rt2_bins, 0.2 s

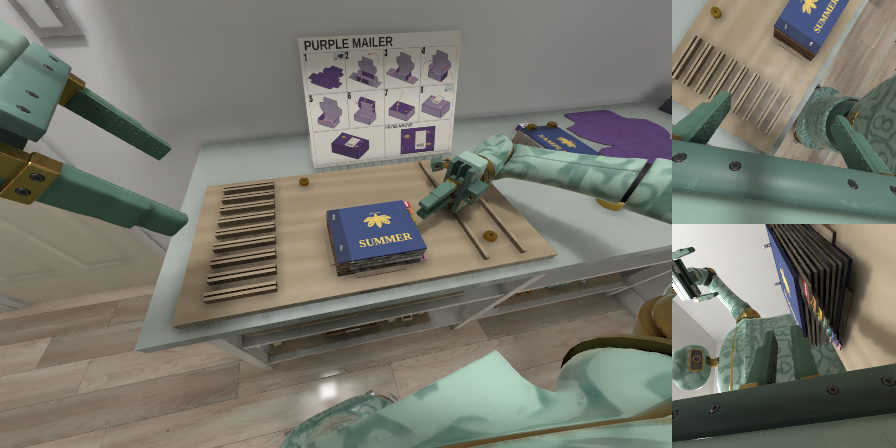R 411 -288 92, -25 96 -13, -2 -13 -99, 16. L 415 68 267, 8 -46 -88, -99 -17 0, 110. Base. Head -21 51. Camera 203 -27 402, 58 -22 -78, -36 -93 0

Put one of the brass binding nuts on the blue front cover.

0 124 112 136 113 136 124 217 128 128 128 128 128 128 0 128 128 128 128 128
